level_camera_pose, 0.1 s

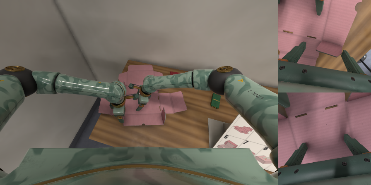R -8 618 324, -32 95 0, -2 0 100, 100. L -95 561 230, 1 100 0, 4 0 -100, 97. Base. Head 0 57. Camera 1435, 0 84 54, 100 0 0
R498655331468595500498500600100 L476640308501600500504500400097 B500500500 E500500

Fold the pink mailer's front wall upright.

R498657331468595500498500600100 L476638312501600500504500400096 E501500
